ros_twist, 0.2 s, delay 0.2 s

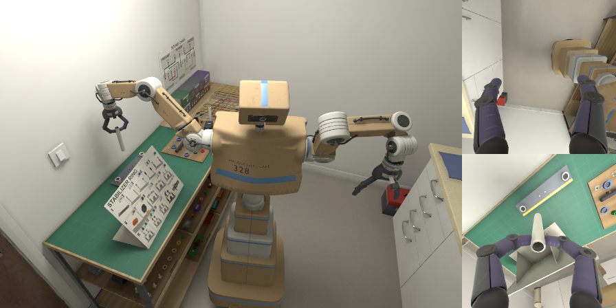R -102 -728 328, 0 0 -100, -64 77 0, 15, tips 0 -18 129, 0 14 130. L 223 454 385, 0 0 -100, 0 -100 0, 126, tips 0 75 146, 0 -74 147. Base. Camera 975 -9 1164, -76 -9 -65, -13 99 1

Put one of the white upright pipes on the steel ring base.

right_twist: {linear: {x: 0.029, y: -0.024, z: -0.069}, angular: {x: 0.00, y: 0.00, z: -0.15}}
right_gripper: {position: 0.000}
right_thumb: {thumb_x: 0.000, thumb_y: 0.000, thumb_z: 0.000}
right_index: {index_x: 0.000, index_y: 0.000, index_z: 0.000}
left_twist: {linear: {x: -0.002, y: 0.003, z: -0.001}, angular: {x: 0.00, y: 0.00, z: 0.00}}
left_gripper: {position: 0.126}
left_thumb: {thumb_x: 0.000, thumb_y: 0.000, thumb_z: 0.000}
left_index: {index_x: 0.000, index_y: 0.000, index_z: 0.000}
cmd_vel: {linear: {x: 0.000, y: 0.000}, angular: {z: 0.00}}
